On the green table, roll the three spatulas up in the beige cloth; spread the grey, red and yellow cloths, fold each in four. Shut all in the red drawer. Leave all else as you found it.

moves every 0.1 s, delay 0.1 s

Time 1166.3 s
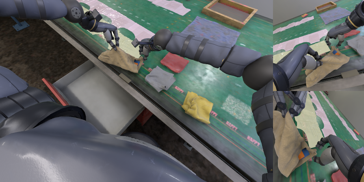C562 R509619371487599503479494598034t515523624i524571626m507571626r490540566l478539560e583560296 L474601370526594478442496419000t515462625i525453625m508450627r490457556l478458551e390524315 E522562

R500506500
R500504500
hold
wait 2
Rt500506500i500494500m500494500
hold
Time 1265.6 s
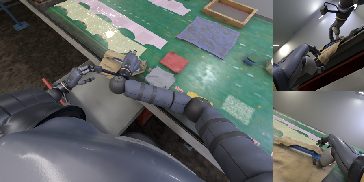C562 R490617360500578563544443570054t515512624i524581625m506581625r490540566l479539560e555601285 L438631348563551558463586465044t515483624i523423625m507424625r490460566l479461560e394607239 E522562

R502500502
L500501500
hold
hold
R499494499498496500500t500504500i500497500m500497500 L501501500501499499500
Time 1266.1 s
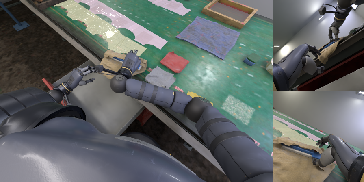C562 R490617361500578563544443570054t515512624i524581625m506581625r490540566l479539560e556600286 L439632348563551559463586465044t515483624i523423625m507424625r490460566l479461560e395608238 E522562

R498489498496492499500t500507500i500495500m500495500 L503502500
R498486497493489499500i500495500m500495500e516489507 L505503500500499500500
R497485496492486498500t500505500i500495500m500495500e519486508 L504503501500499500500
R497490496491484497500t500504500i500495500m500495500e521483509 L503502501
R497496496491484497500t500499500i499500500m500499500e521479510 L502501501
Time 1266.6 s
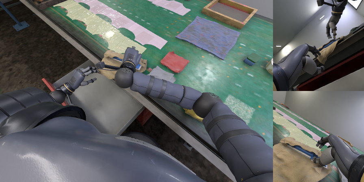C562 R489611359491584553527451583040t515520624i524575625m506575625r490540566l479539560e562596288 L440633349562549561465587466044t515483624i523423625m507424625r490460566l479461560e397609238 E522562

R498499496491485497500t500505499i500498500m500497499r500500499l500500499e519480508
R499500496491486496500t500502500i500498500m500498500l500501500e518478508
R500499495491486495500t500505499m500497499e517474509 L501500500
R501499495491486495500t501511498i499494499m500494499r500500497l500500498e515476507 L501500501
R501499494492486495500t500499500i500499500m500500501r500500501l500499500e512483504
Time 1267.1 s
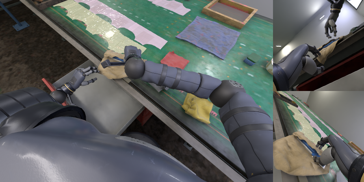C562 R488611355485594532496467594029t515526623i523570625m506570624r490540565l479539559e574581294 L441633349562549561465587465044t515483624i523423625m507424625r490460566l479461560e398610239 E522562

R502500494492486494500t500496501i500501500m500502501r500500501l500500501
R502500494492486493500 L500500500
R503500494492487492500m500501500
R504500494492488492500 L501500501
R504501494493488492500
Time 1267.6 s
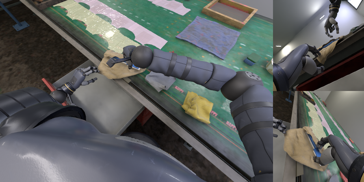C562 R489611351492598516471482594034t515523624i523571625m506571625r490540566l479539560e578575295 L441633349562549561465587465044t515483624i523423625m507424625r490460566l479461560e397610239 E522562

R504501494495490493500 L500500500
R503501495496493494500
hold
R500500500499499499500
hold
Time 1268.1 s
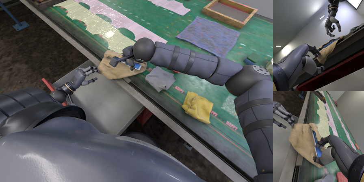C562 R491611349500600508457493590034t515523624i523571625m506571625r490540566l479539560e578570296 L441633349562549561465587466044t515483624i523423625m507424625r490460566l479461560e397610239 E522562

R501500500
R502500500500501501500i500501500 Lt500505500i500496500m500496500
R506500501499504502500t500505499i500499500m500498499r500500499l500500499 Lt500513500i500488500m500487500
R512500502498508504500t500501500m500499500r499500500 Li500488500
R518500503498512507500t500504500m500498500r500500499 L501499500
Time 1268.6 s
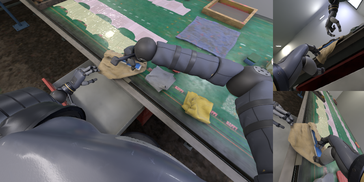C562 R493611349498600507461493592031t515525624i523571625m506570625r490540565l478539559e579570296 L441633349562549561465587465060t515491624i523416625m507415625r490460566l479461560e398610239 E522562

R522500503498515508500t500498500m500500501r500500501 L502499500
R522500503498515508500l501500500e516506491 L502499500
R520501503498513508500t500498500m500501500 L502499500500499501500
R517501503499512507500
R515501502499512505500 L502500501
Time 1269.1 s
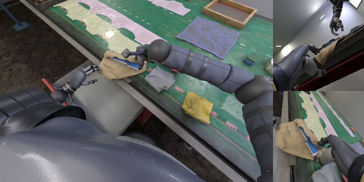C562 R504612351484598505489493599032t515523624i523570625m506570625r490540566l479539559e588576290 L442633349561550561464587465070t515496624i523411625m507411625r490460566l479461560e398610239 E522562

R512501501499511504500 L502499502
R510501501500509504500 L502499502
R508504501500508503500 L505500504
R507507500500508503500 L508499507
R505511500500507502500 L512499512
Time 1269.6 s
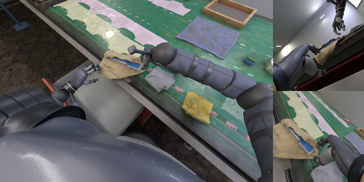C562 R509613352478597508506493600032t515523624i523570625m506571625r490540566l479539559e590579288 L444633351561550561464587465070t515496624i523411625m507411625r490460566l479461560e398611240 E522562

R504513500500506501500 L514500515
R502512500500504501500 L512500514
R501510500500503501500 L509499510
R501505500 L506499505
hold
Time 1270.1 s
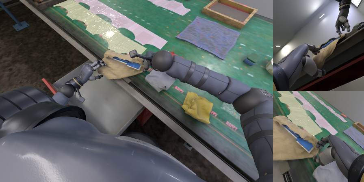C562 R510619352477597510515494599032t515523624i523570625m506571625r490540566l479539559e590584285 L450632358561550561464587465070t515496624i523411625m507411625r490460566l479461560e398613246 E522562

R500500500
hold
Rt500503500i500497500m500496500 Lt500494500i500505500m500504500
Rt500504500i500496500m500495500 L499499499t500486500i500512500m500512500
Rt500504500m500495500 L498498498t500486500i500512500m500512500
Rt500503500i500496500m500495500 L497498497500501500500t500489500i500512500m500512500
Rt500503500i500496500m500495500 L498498497t500498500i500501500m499501500
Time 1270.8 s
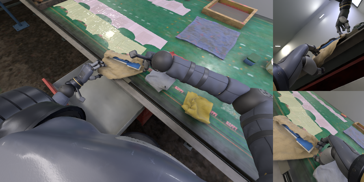C562 R510619352477597510515493599025t515527624i523567625m506566625r490540566l479539559e590584286 L449632357561550561464587465049t515484624i523421625m507421625r490460566l479461560e398613246 E522562

Rt500503500i500496500m500495500 L498498498t501492499i500504499m499504499r500499498l500500498
R500500500500499499500t500503500i500496500m500495500 L498498498t500498500i500503500m500503500r500499500l501500500
Rt500503500i500496500m500495500 L497498497t500497500i500504500m500504500l501500500
Rt500503500i500496500m500495500 L497498497t500501501r500500501l500500501
Rt500504500i500496500m500494500 L498497498t500495500i500502500m500502500
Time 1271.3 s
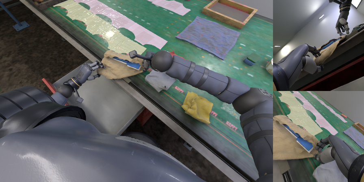C562 R510619352477597510515493599014t515531624i523561625m506558626r490540566l479539559e590584286 L448631356562550561464587465035t515477624i523428625m506428625r490459565l479461559e397612245 E522562

Rt500504500i500496500m500494500 L498497498t500501500i500499500m501500500
Rt499504500i500496500m500494499 L498498497i500499500m500499500
Rt499504500i500495500m500494499 L498498497m500499500
Rt500504500i500495500m500495500
Rt500504500i500495500
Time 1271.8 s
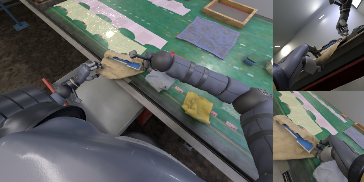C562 R510619352477597510514493599000t515537624i523555625m506549625r490540566l479539559e590584286 L447630355562550561464587465035t515478624i523428625m506428625r490459566l479461560e396611243 E522562

Rt500505500i500495500 L500500500
Rt500504500i500497500m500502500
R500499500t500507498i499497499m500500498r500500499 Lt500496500i500504500m500504500
R499495498502501500500t500506498i499499499m500500498l500500499e501497501 L498498498499500499500m500505500
R498492495505501500500r500500497l500500498e502496501 L497497496t500496500i500504500m500505500
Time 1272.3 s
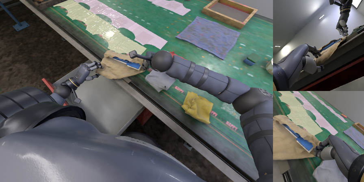C562 R510619352477597510515493599000t515540625i524549625m507550626r490540566l479539559e590584286 L447630355562550561464587465034t515478624i523429625m506429625r490459566l479461560e396611243 E522562

R497492494505501500500t500504499e501500500 L497497496t500496500i500504500m500505500
R497494494505502500500m499498499r500500497l500500498e500502499 L497497496i500504500m500505500
R497497493505502500500r500501498l500500498 L497497497t500497500i500504500m500505500
R497499493504501500500r500501498 L497498498t500497500i500504500m500505500
R497500492504501499500m500498499 L498498498t500496500i500504500m500505500
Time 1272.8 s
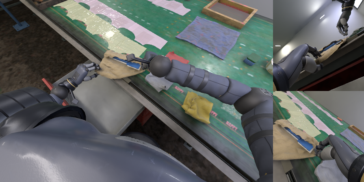C562 R509616349478596520517484597000t515541624i523551625m506550625r490540562l479540556e591584285 L445628353562550560465587465021t515472624i523436625m506437625r490459566l479461560e395609241 E522562

R496500492505501499500 L499498497t500496500i500505500m500505500
R495500492505501500500r500500499l500501499 L499498498t500496500i500505500m500505500
R495500491505501500500 L498498498t500496500i500505500m500505500
R495500491505501500500 Lt500496500i500505500m500505500
R496500491504501500500 Lt500496500i500505500m500505500
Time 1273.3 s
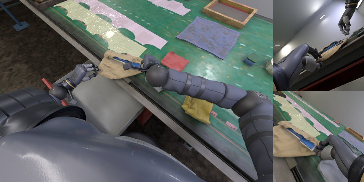C562 R507616345479594529519475595000t515541624i523551625m506550625r490541561l478540555e590587284 L444627351562550560465587465008t515466624i524443625m506445625r490459566l479461560e395608240 E522562

R498500495502501500500 Lt500496500i500505500m500505500
Lt500496500i500505500m500506500
Lt500496500i500506499
R500500500 Lt500494500
Lt499492500
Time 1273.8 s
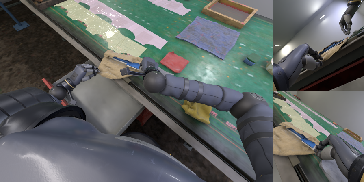C562 R506616343479592532520472594000t515541624i523551625m506550625r490541561l478541555e589588284 L444627351562550560465587465000t515463625i524450626m507451627r490459566l479461560e395608240 E522562

Lt500489496i498505498m499506496
Lt501481493i497509497m498510494r500500497l500500497
Lt502475489i496512495m498513492l501500497
R502499503499497500500t500498500i501503501m500504500r500500501l501499501 L500500499r500500497
R504498505497494499500t500488500i501512501m500515501r500500502l500500502 Lr500500497l501499498
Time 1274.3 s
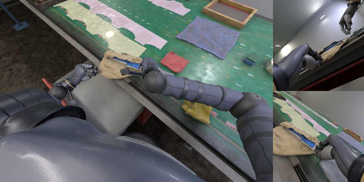C562 R505616343480592532520472594000t515541624i523551625m506550625r490541561l478541555e589588284 L444627351562550560465587465000t515462625i525452625m505451626r490459563l479461557e395608240 E522562

R505496508494492498500t500482500i501519500m500519500r500500504l500500502 Ll501500498
R505495510493490498500t500483500i500516500m500517500l500500502 Lr500500497l500500498
R506496511493489498500i499511500l500500502e511481503 Lr500500497l500500498
R507496510493489498500i499505500r500500502 Ll500500498
R507495510493489497500l500500501 Lr500499497l500499498
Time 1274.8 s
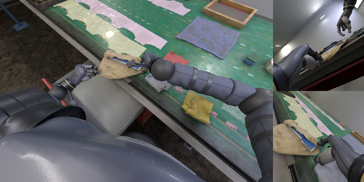C562 R508614347479596519504481598033t515523625i524570626m506571625r490541565l478540558e594581285 L444627351562550560465587465000t515461625i525453625m505452626r490460559l479460554e395608240 E522562

R506495510493490497500r500499501 Ll500499498
R505496509495492497500
R503497506496494498500l501499501 Lr499499499l500499499
R502498503498496499500
Lr500498499
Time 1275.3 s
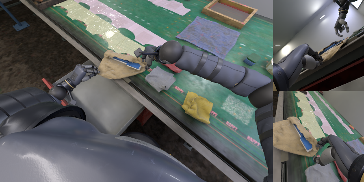C562 R511612351482598505486493599036t515521624i523572626m506572625r490540566l478540559e596573287 L444627351562550560465587465000t515461625i525453625m505452626r490459557l478459551e395608240 E522562

hold
hold
R494500498500498499500t500499500i500501500m500501500
R489500497499494498500
R484499496499490497500
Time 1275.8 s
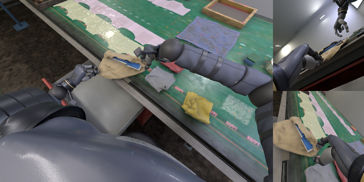C562 R509612351483598503482493598037t515521624i523573626m506573625r490540566l479539560e595573287 L444627351562550560465587465000t515461625i525453625m505452626r490457556l478459551e395608240 E522562

R480499495499488497500
R480500495499487496500
R481500497499487496500e488490509
R482499498500487496500
R484500498500486496500
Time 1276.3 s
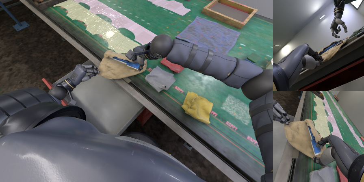C562 R500612349490599498459497591038t515520624i523573626m506573626r490540566l479539560e589569292 L444627351562550560465587465000t515461625i525453625m505452626r490457556l478459551e395608240 E522562

R485501499499485497500
R485502501499485497500
R486508501500485496500
R487513501500485496500
R492516502500491498500
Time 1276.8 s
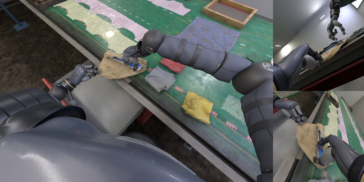C562 R492614349498600496435502576038t515520624i523573626m506573626r490540566l479539560e581567296 L444627351562550560465587465000t515461625i525453625m505452626r490457556l478459551e395608240 E522562

R497516501500497499500
R499514500500499500500
R500511500
hold
R500502500
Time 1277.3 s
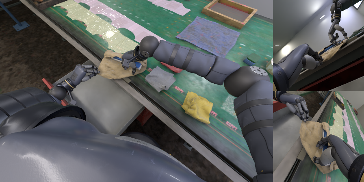C562 R490622349500600495430503572038t515520624i523573626m506573625r490540566l479539560e578570296 L444627351562550560465587465000t515461625i525453625m505452626r490457556l478459551e395608240 E522562

hold
hold
R501499499t500504500i500495500m500496500
R502499499t500506500i500493500m500495500
R503500498m500495500
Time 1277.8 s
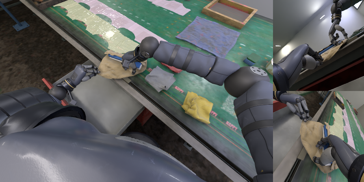C562 R490622349500600495431503572034t515522624i523571626m506571625r490540566l479539560e578571296 L444627351562550560465587465000t515461625i525453625m505452626r490457556l478459551e395608240 E522562

R503500498t500505500i500493500m500495500
R502500498t500504500i500493500m500495500
R502500498t500504500i500493500m500495500
R502500498t500505500i500493499m500495500
R502500498t500505500i500493500m500495500
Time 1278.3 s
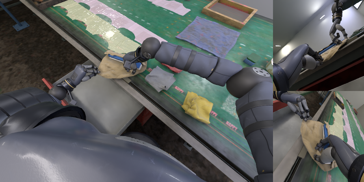C562 R491622348500600495431503572017t515529625i524560626m506563626r490540566l479539560e580571295 L444627351562550560465587465000t515461625i525453625m505452626r490457556l478459551e395608240 E522562

R503500498t500505500i500494500m500494500
R503500498t500505500i500494500m500494500
R502500498500499500500t500505500i500493499m500494500
R502500498t500505500i500493499m500494500
R502500498t500505500m500494500
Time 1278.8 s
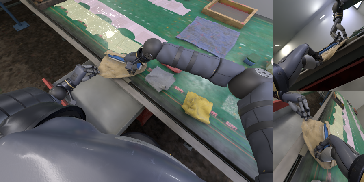C562 R493622347500600495430503571001t515537625i524550626m506555626r490540566l479539560e581571295 L444627351562550560465587465000t515461625i525453625m505452626r490457556l478459551e395608240 E522562

R502500498t500507499m500493499
Rt500508499
R501500499t501508498i499499500
Rt501516495i498495498m499492495r500501498l500500498
Rt502523491i496491496m498488493r500500497
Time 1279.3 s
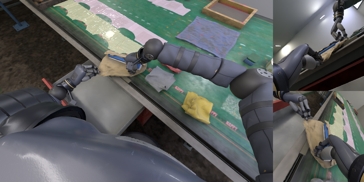C562 R493622346500600495430503571000t515538626i525550626m507552627r490540566l479539559e582571294 L444627351562550560465587465000t515461625i525453625m505452626r490457556l478459551e395608240 E522562

Rt502525490i496490496m498486493r500500497l501500497
Rm498486493r500500497
Ri497489496r500500497l501501498
Rr500500497l500500498
R500500500r500500497l500500498
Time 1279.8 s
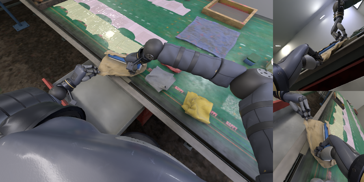C562 R493622346500600495430503571000t515539625i523549625m508552627r491540561l479540556e582571294 L444627351562550560465587465000t515461625i525453625m505452626r490457556l478459551e395608240 E522562

R500499500r500500497l500500498
R501497499500501500500l500501498e502494501
R501494498500502501500r499501498l500501498e504495500
R501492497500502502500
R500491497501501502500l500501499
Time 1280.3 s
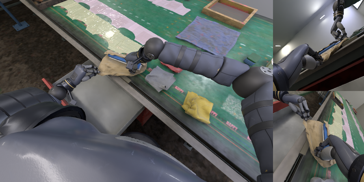C562 R494620346499600495431502573000t515539625i523548625m508552627r490540558l479540552e583569295 L444627351562550560465587465000t515461625i525453625m505452626r490457556l478459551e395608240 E522562

R500491497501501501500r500501499l500501499
R501493497500501501500
R501495498500501501500r500501499
Rr500501499
hold
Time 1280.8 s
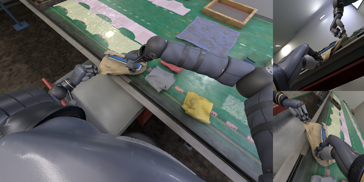C562 R494616345496600496433500574000t515539625i523548625m508552627r490542556l478542551e585569294 L444627351562550560465587465000t515461625i525453625m505452626r490457556l478459551e395608240 E522562

Rr500501499
hold
hold
hold
R500497496500501501500 L500499500500500501500
R500495493500503502500 L501498500
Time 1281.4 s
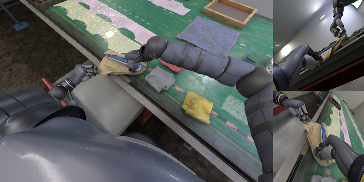C562 R494616345496600496433500574000t515539625i523548625m508552627r490543556l478542551e585569294 L444627351562550560465587465000t515461625i525453625m505452626r490457556l478459551e395608240 E522562

R501495490501504502500 L501498500499500501500
R500496488502504503500 L502498501499500502500
R500498488503505503500 L502497501499500502500
R500499488503506503500
R499501487504506504500 L500499500499500501500
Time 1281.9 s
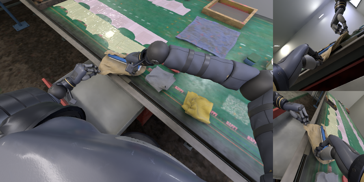C562 R493614339492600500438495579000t515539625i523548625m508552627r490543556l478542551e589570292 L445626351561552559462585463000t515461625i525453625m505452626r490457556l478459551e393606240 E522562

R498504488506506504500 L500499501
R498508488506507504500 L501499501499500501500
R498509489507507505500 L501499501
R498509491506506504500e502517491
R498508493505504503500e500512494
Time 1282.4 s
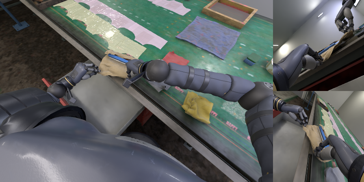C562 R492617333484598512450481585000t515539625i523548625m508552627r490543556l478542551e591580287 L445625352560554558461584462000t515461625i525453625m505452626r490457556l478459551e391605241 E522562

hold
R500502499501501500500
L500499500
R500500499
hold
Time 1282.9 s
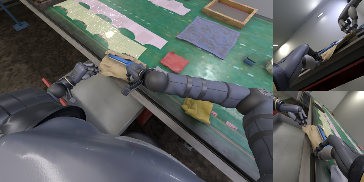C562 R492619332482597518454476586000t515539625i523548625m508552627r490543556l478542551e591583285 L445625352560554559461584462000t515461625i525453625m505452626r490457556l478459551e391605241 E522562

hold
hold
hold
hold
R502502501499501500500
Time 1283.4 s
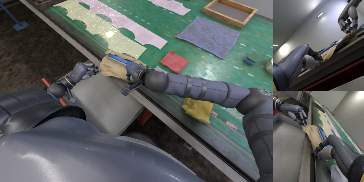C562 R492619332483597518454476586000t515539625i523548625m508552627r490543556l478542551e591583285 L445625352560554559461584462000t515461625i525453625m505452626r490457556l478459551e391605241 E522562

R503504503498501500500
R504504503497501500500
R504503502497502500500
R503502501
hold
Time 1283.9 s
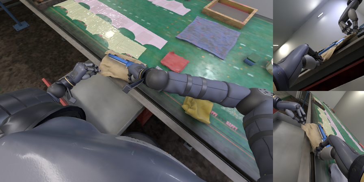C562 R493621333483597514456480588000t515539625i523548625m508552627r490543556l478542551e591583285 L445625352560554559461584462000t515461625i525453625m505452626r490457556l478459551e391605241 E522562

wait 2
R500501500t502522491i498492497m497488493r500500501
Rt501510495i500501499m498498496r500498502l501499503
R500501501t501494499i501513502m499510498r500498505
Rt501488499i501518501m500516499r500498508l501498507
R500500500t501486500i501519500m500515500r500499507
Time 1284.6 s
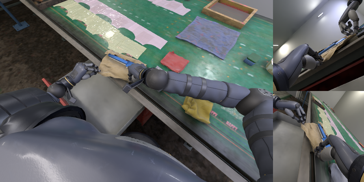C562 R493621333483598514457480588009t515535624i524557627m506561625r490540561l479540555e591583285 L445625352560554559461584462000t515461625i525453625m505452626r490457556l478459551e391605241 E522562

Rt500491500i500512499m500508500
Rt500497500i500505499m500501500l500500502
Rr500500501
R500498500t500497500i500502499m500502500
R502491499500503501500t500495500i500504500m500505500
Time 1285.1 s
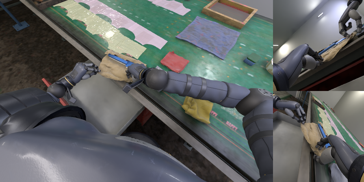C562 R493621333483598514457480588027t515526624i524568626m506568625r490540566l479539559e591584285 L445625352560554559461584462000t515461625i525453625m505452626r490457556l478459551e391605241 E522562

R503483499500506502500
R504480501499509503500
R503482504499512504500
R502486508499514505500
R502491511499515505500
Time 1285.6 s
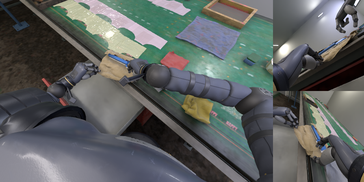C562 R495612334480597516473479594036t515521624i524572626m506573625r490540566l479539560e591583286 L445625352560554559461584462000t515461625i525453625m505452626r490457556l478459551e391605241 E522562

R501493515500515504500e488502505
R499494519500515504500e485501507
R498495525500516505500e482503507
R497496529501517505500e478504507
R495497533502518505500e475503508
